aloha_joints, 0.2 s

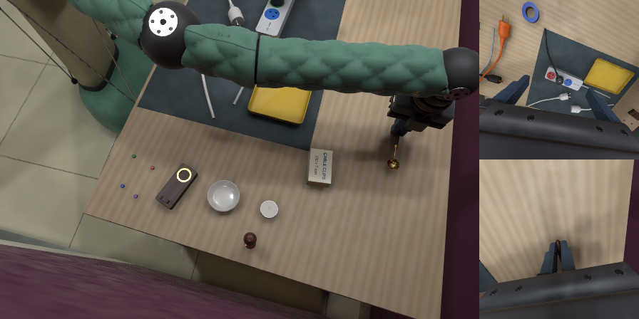R joints 79 28 -69 34 72 -90 -78, 1063 -472 25, 0 0 -100, 99 -13 0, 9. L joints 94 14 -78 83 -88 103 -110, 813 -107 279, 0 0 -100, 0 -100 0, 110. Torso joints 576. Camera 774 -863 691, -9 36 -93, 98 18 -3
[1.646, 0.242, -1.361, 1.448, -1.531, 1.804, -1.924, 1.00, 1.379, 0.497, -1.206, 0.600, 1.249, -1.579, -1.370, 0.08, 0.576]

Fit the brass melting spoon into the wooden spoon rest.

[1.646, 0.242, -1.361, 1.448, -1.531, 1.804, -1.924, 1.00, 1.382, 0.531, -1.191, 0.662, 1.252, -1.605, -1.303, 0.06, 0.576]
